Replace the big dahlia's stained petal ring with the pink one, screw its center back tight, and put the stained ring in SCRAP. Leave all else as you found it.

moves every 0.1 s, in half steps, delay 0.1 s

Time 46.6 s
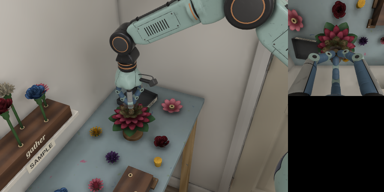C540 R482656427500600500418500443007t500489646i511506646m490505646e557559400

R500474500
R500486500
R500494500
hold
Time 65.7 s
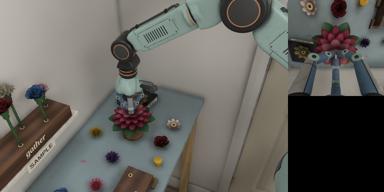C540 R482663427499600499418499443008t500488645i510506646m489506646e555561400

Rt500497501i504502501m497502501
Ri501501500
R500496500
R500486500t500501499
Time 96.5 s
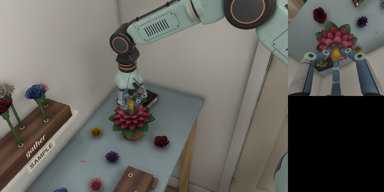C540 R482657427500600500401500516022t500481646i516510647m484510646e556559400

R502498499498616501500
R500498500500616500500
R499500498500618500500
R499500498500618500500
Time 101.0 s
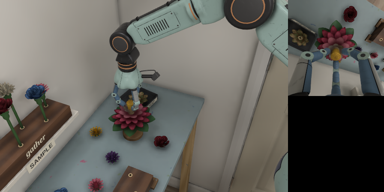C540 R482657427500600500456500410035t500474647i522513646m478513647e557559400

R500500500502384499500
R500500500500382500500
R500500500500392500500
R500500500500432500500
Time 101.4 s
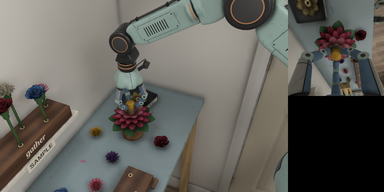C540 R482657427500600500541500409035t500474647i522513646m478513647e556559400

R500500500500476500500
hold
hold
hold
Rt500506500i496497500m504498500
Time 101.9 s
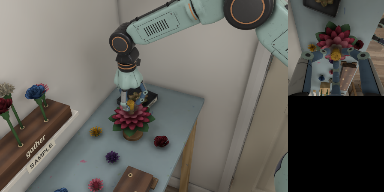C540 R482657427500600500566500425035t500474647i522513646m478513647e556559400

hold
Rt500506500i496497500m504498500
R499502498501504502500t500506500i496498500m505497500
R499502498500522500500t500501499i496498500
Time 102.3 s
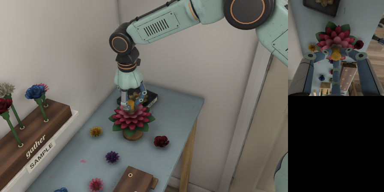C540 R482657427500600500566500425026t500479647i518511647m481511647e556559400

R500500500500546500500t500500499i499500500m502499500
R500500500500578500500t500509496i491495496m507495496
R500500500498602501500t500516493i483491490m515491491
R500500500498612501500t500520491i477487486m521487487
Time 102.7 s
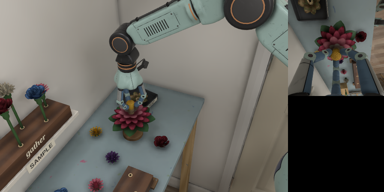C540 R482657427500600500528500404024t500480647i518510647m483510647e556559400

R502500499500616500500
R500500497500616500500i479487487
R499500498498616501500
R499500498498616501500
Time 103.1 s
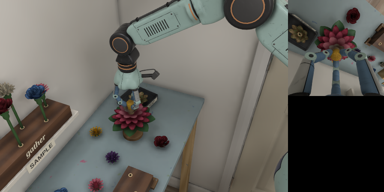C540 R482657427500600500446500416022t500481647i517510646m484509646e556559400

R499500498498616501500
R499500498500616500500
R499500498500618500500
R499500498498614501500
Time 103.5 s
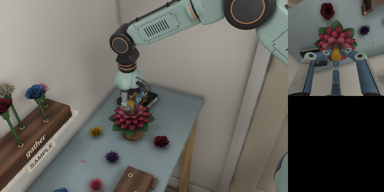C540 R482658427500600501401500487022t500481647i517510646m484509646e556559400

R499500498498616501500
R499500498498618501500
R499500498498616501500
R499500498498616501500
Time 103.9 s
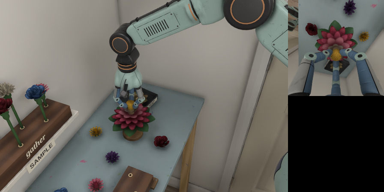C540 R482658427500600500427500568022t500482646i516510646m484509646e556559400

R499500498500614500500
R499500498500616500500
R499500498501618502500
R500500500501618502500
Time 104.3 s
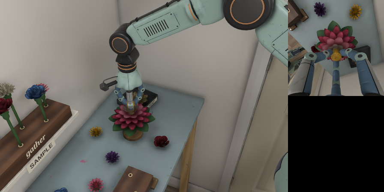C540 R482658427500600500503500600022t500482646i517510646m484510646e556559400

R500500500500618500500
R498500501498616501500
R500500500498614501500i480486487
R500500500500616500500
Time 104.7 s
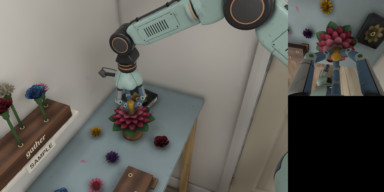C540 R482658427500600499578500563022t500482646i517510646m484510646e556559400

R500500500500610500500
R500500500500568500500
R500500500500526500500
Rt500515493i482488489m517489490
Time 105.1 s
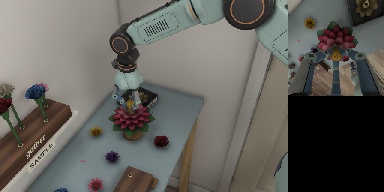C540 R482658427500600499600500505022t500482646i517510646m484510646e556559400

Rt500512495i485489492m514491492
Ri485489491
hold
hold
R500502500
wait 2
Rt500507497i492494496m507495496
R500502500500498500500t500501500i499500500m501500500
R500502500500488500500t500498500i502501500m498501500
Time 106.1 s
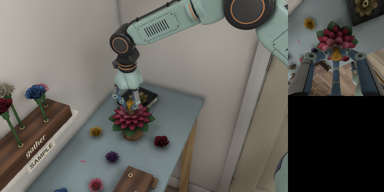C540 R482658427500600500600500504023t500481647i518510647m484510646e556559400

R500502500502472499500t500496500i504502500m497502500
R500502500502436499500t500494500i505502500m495503500
R500500500500402500500t500494500i504502500m495503500
R500498500500386500500t500497500i502501500m497501500
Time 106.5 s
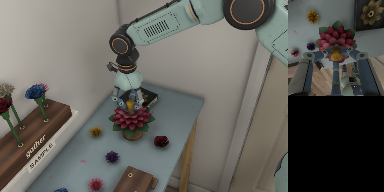C540 R482658427500600500593500538032t500476647i522512647m480512646e556559400

R500498500500382500500
R500500500500384500500i499500500
R500500500500382500500
R500500500502380499500
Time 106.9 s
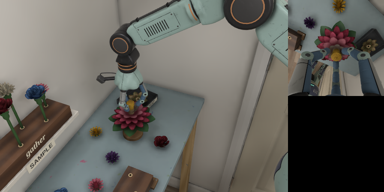C540 R482658427500600500531500595036t500474647i522513647m478513647e556559400

R500500500502382499500
R500500500500382500500
R500500500500384500500
R500500500500382500500
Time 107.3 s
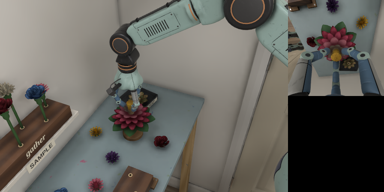C540 R482658427500600500447500585035t500474647i522513647m478513647e556559400

R500500500500380500500
R498500501502382499500
R500500500502382499500
R500500500500384500500
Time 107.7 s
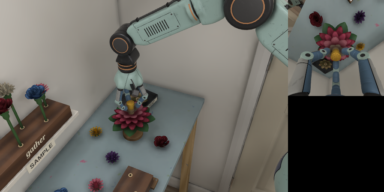C540 R482658427500600500401500512035t500474647i522513647m478513647e556559400

R500500500500382500500
R500500500502382499500
R500500500502382499500
R500500500500382500500
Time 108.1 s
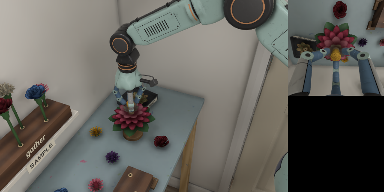C540 R482658427500600500427500432035t500474647i522513647m478513647e556559400

R500500500500382500500
R500500500502384499500
R500500500502382499500
R500500500500384500500
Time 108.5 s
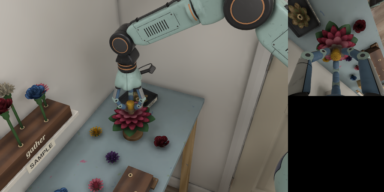C540 R482658427500600500507500400035t500474647i522513647m478513647e556559400

R500500500500392500500
R500500500500430500500
R500500500500474500500
hold
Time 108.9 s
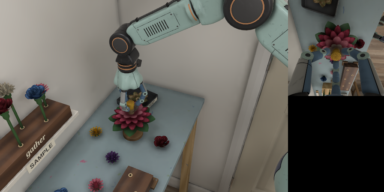C540 R482658427500600500564500423035t500474647i522513647m478513647e556559400

hold
Rt500506500i495497500m504498500
hold
Rt500506500i495497500m504498500
R502500499500506500500t500506500i495497500m504498500
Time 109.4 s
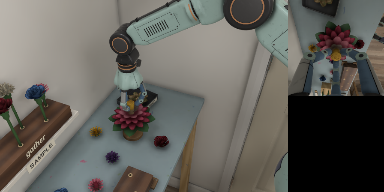C540 R482658427500600500565500424027t500479647i519511647m481511647e556559400

R502500499500524500500t500501499i499499499m504498500
R500500500500546500500i500500499m504497500
R500500500500574500500t500510496i490494495m508495496
R500500500500598500500t500523490i474486485m522487486
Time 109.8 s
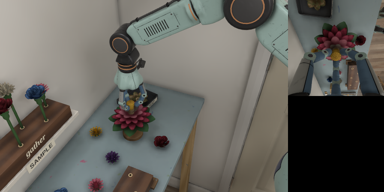C540 R482658427500600500543500410025t500479647i518510647m483510647e556559400

R500500500500606500500t500532482i463479472m533480473
R500500500500608500500t500535477i460477465m537478466
R499498498498608501500
R499498498498608501500
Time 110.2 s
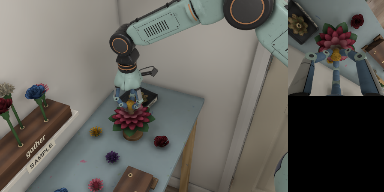C540 R482658427500600500467500406021t500482647i516509646m484510646e556559400

R499498498500608500500i462477466
R499498498500610500500
R499498498500610503500
R499498498500608503500
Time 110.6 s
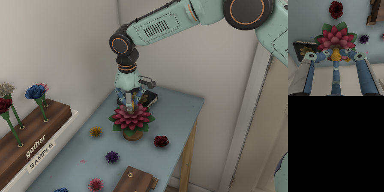C540 R482658427500600500408500460021t500482646i516510646m484510646e556559400

R499498498498608501500
R499498498498608501500
R500498500500608500500
R500498500500610500500
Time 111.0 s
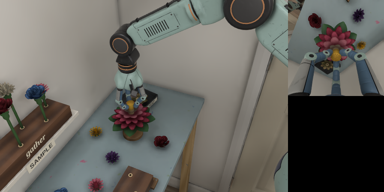C540 R482658427500600500412500548021t500482646i516510646m484510646e556559400

R499498498500608500500
R500498500500610503500t500533478m537477466
R500498500500608503500
R500498500500600500500
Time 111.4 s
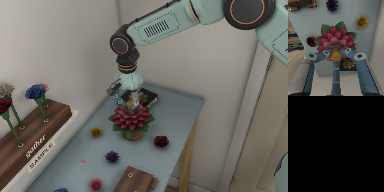C540 R482658427500600500465500594021t500482646i516510646m484510646e556559400

R500498500500564500500
R500498500500522500500
R500498500500504500500
hold
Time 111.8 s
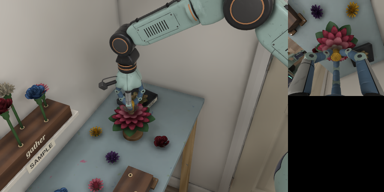C540 R482658427500600500503500600020t500482646i516510646m484510646e556559400

R500498500500506500500
R500498500500540500500
R500498500500578500500
R500498500501594502500
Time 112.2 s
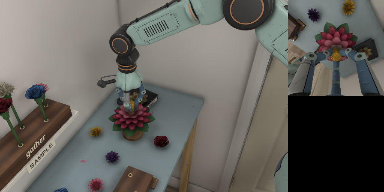C540 R482658427500600500524500597020t500482646i516510646m485510646e556559400

R502498499501596502500m536476465
R500498500500600500500
R500498500500592500500
R500498500500556500500
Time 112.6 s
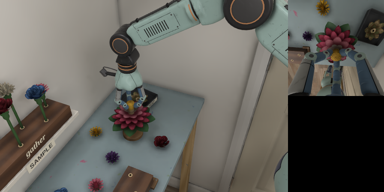C540 R482658427500600500586500551020t500482646i517509646m486511646e556559400

R500498500500522500500
Ri460479466m534474466
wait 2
R500498500500502500500
Rt500518491i477488487m520485487
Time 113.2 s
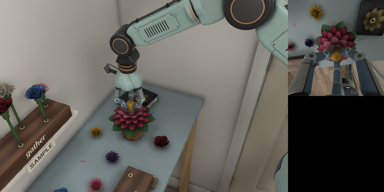C540 R482658427500600500590500543020t500482646i517508646m486511645e556559400

Rt500499500i499500500m501500500
Rt500498500i501501500m498501500
Rt500496500i503502500m496502500
Rt500490499i508505499m491504499
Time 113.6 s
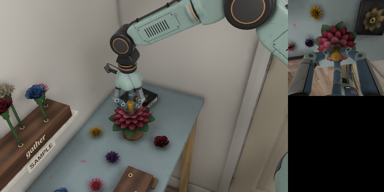C540 R482658427500600500590500543025t500480647i519509647m485513646e556559399

Rt500476499i520513499m478510500
R500488500t500479500i517511500m480508501
R500468500t500487500i512508500m486506500
R505442496i504503500m495502500
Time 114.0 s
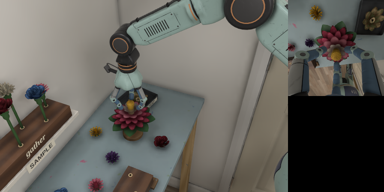C540 R482657427500600500591500542061t500460646i533518647m468520647e557558399

R511416495
R529404489m499500500
R554406479
R573428472
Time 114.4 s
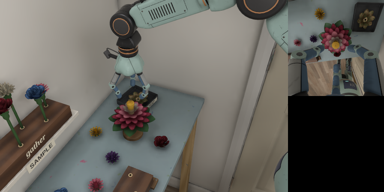C540 R485640426499600500591500542069t500457646i537521647m463522646e563550397

R583450467
R575472470
R555486477
R531496488
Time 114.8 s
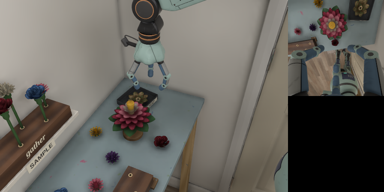C540 R501628419499600501591501542070t500457646i537521647m463522646e579536391

R511500495
hold
hold
hold
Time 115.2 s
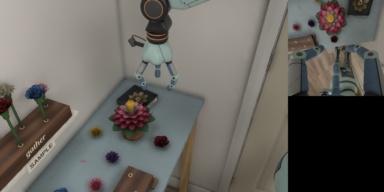C540 R505628418500600500591500543070t500457646i537521647m463522646e582534390

hold
hold
hold
hold
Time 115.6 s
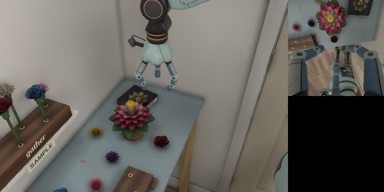C540 R505628418500600500591500543070t500457646i537521647m463522646e582534390

hold
hold
hold
hold
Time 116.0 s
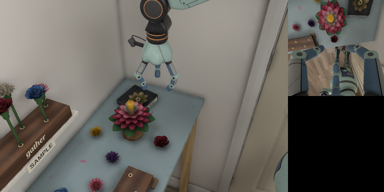C540 R505628418500600500591500542070t500457646i537521647m463522646e582534390

done
